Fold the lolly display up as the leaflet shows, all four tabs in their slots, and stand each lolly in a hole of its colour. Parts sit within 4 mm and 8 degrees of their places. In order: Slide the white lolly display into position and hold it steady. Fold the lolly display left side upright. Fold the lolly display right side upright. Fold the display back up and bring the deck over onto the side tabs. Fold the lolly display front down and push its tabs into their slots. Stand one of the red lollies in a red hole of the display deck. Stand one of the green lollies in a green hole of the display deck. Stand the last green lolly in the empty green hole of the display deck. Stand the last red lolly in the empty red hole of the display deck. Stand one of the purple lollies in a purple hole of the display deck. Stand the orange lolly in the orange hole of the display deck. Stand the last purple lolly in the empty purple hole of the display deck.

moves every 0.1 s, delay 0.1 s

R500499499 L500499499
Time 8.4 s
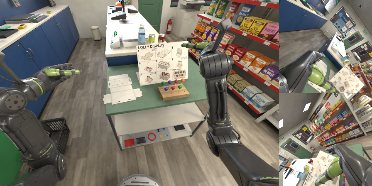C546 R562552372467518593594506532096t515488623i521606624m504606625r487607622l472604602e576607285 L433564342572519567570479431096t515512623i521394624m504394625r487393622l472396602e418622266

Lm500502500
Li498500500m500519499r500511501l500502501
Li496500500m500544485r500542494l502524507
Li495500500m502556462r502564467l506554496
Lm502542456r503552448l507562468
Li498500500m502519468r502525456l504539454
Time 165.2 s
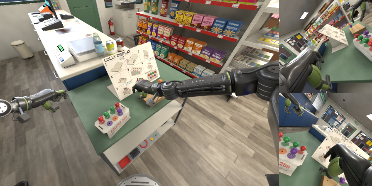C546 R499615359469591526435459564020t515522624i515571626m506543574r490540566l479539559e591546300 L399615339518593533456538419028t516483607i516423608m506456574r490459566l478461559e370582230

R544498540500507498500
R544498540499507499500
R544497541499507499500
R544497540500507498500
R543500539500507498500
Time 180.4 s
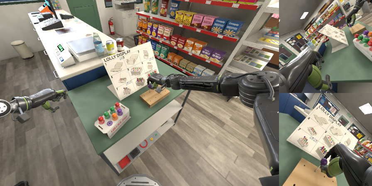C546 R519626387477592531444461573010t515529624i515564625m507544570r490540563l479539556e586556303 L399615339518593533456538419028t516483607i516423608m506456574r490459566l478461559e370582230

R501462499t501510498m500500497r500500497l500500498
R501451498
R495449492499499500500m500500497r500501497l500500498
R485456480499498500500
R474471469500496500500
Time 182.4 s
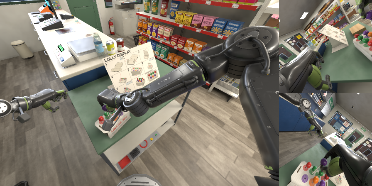C546 R460606324469592523426461555011t515529624i515564625m507545563r490542556l478542551e560534307 L399615339518593533456538419028t516483607i516423608m506456574r490459566l478461559e371582231

R502509499e502517503
R501502499500499500500
hold
R501499499500500500500
hold
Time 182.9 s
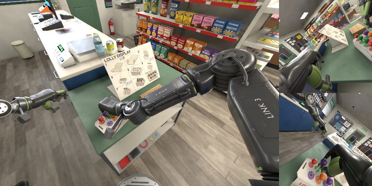C546 R459614323468592523425461554011t515529624i515564625m507545563r490542556l478542551e560544309 L399615339518593533456538419028t516483607i516423608m506456574r490459566l478461559e371583230

hold
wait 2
R502500498
R503502497
hold
hold
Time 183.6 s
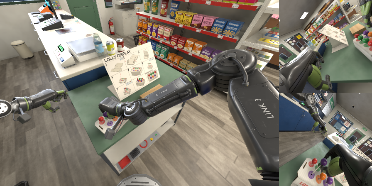C546 R460614323468592523426461554011t515529624i515564625m507545563r490542556l478542551e561545309 L399616339518593533456538419028t516483607i516423608m506456574r490459566l478461559e371582230

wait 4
R501499499
R501501499
R501502499
R501502499
R501502499
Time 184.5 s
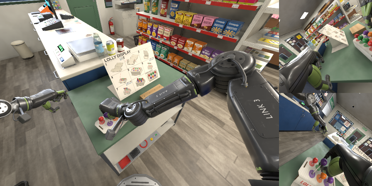C546 R460615323468592523426461554011t515529624i515564625m507545563r490542556l478542551e561546309 L399616339518593533456538419028t516483607i516423608m506456574r490459566l478461559e371582230

R501502499
R501503499t501511497i501491498r500501500
R501503499
hold
hold
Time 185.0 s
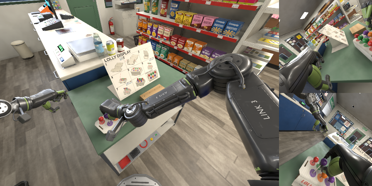C546 R460617323468592523426461554010t515529624i515564625m507545563r490543556l478542551e561547309 L399616339518593533456538419028t516483607i516423608m506456574r490459566l478461559e371583230

hold
R502505499499500501500
R503513500
R503517500499500502500
R502518500499500502500e506531499
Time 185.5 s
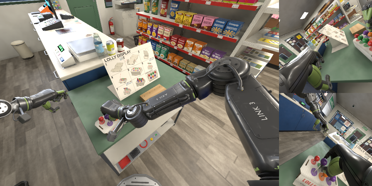C546 R460620323468592522426461555010t515529624i515564625m507545563r490543556l478542551e562551310 L399616339518593533456538419028t516483607i516423608m506456574r490459566l478461559e371582230

R501516500
R501513500
R501509499
R501506498
R501503499
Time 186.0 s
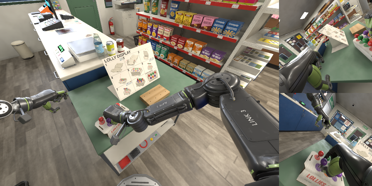C546 R460629323466592521427460555010t515529624i515564625m507545563r490543556l478542551e564563309 L399616339518593533456538419028t516483607i516423608m506456574r490459566l478461559e371583230

hold
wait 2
Rt500507498i501492498
Rt500502499i500497499
Rt500499500i500501500
Rt500497500i500503500
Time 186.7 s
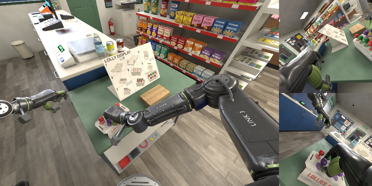C546 R461630323466592521427460555011t515528624i515565625m507545563r490543556l478542551e564564309 L399616339518593533456538419028t516483607i516423608m506456574r490459566l478461559e371583230

Rt500495500i500505500
Rt500496500
Ri500503500m500499503r500499502l500499502
Rt500498500i500502500m500499507r500497504l500499503
R502498499m500498507r500498506l501498506
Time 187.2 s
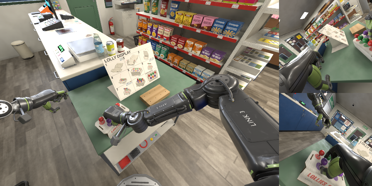C546 R461630323466592521427460555018t515524624i515570625m507544564r490542557l478541552e564564309 L399616339518593533456538419028t516483607i516423608m506456574r490459566l478461559e371583230

R504491497m499500506r500499504l500499504
R506484496m499500505l500500502
R507477495m500500502r500500502l500500502
R508473497m500500502
R510469511r500500502e510467499
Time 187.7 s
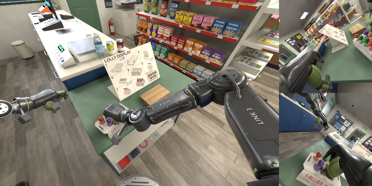C546 R463623322466592521427460555020t515523624i515571625m506543573r490540563l478540557e566559309 L399616339518593533456538419028t516483607i516423608m506456574r490459566l478461559e371583230

R513467526m500501502r500500502l500500502e512463497
R518474541r500500502e514470495
R522483549r500500502l501500501e514477494
R524486552
R521487549l501499501
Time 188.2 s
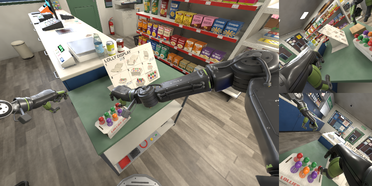C546 R472610341466592521427460555020t515523624i515571625m506544574r490540566l479540559e573543307 L399616339518593533456538419028t516483607i516423608m506456574r490459566l478461559e371583230

R513492530
R505496509
hold
hold
hold
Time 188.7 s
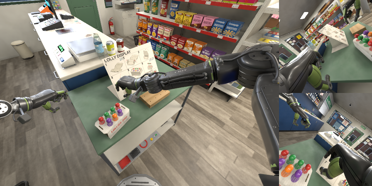C546 R476607352466592521427460555020t515523624i515571625m506544574r490540566l479539560e575539306 L399616339518593533456538419028t516483607i516423608m506456574r490459566l478461559e371583230

hold
hold
hold
R501499499
hold
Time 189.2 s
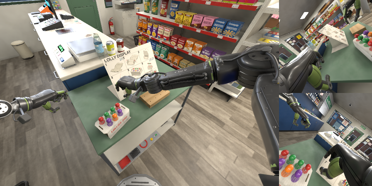C546 R476607352466592521427460555020t515523624i515571625m506544574r490540566l479539560e575539306 L399616339518593533456538419028t516483607i516423608m506456574r490459566l478461559e371583230

hold
hold
hold
hold
hold
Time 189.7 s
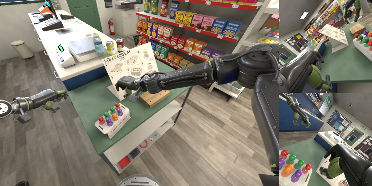C546 R476607352466592521427460555020t515523624i515571625m506544574r490540566l479539560e575539306 L399616339518593533456538419028t516483607i516423608m506456574r490459566l478461559e371583230

done
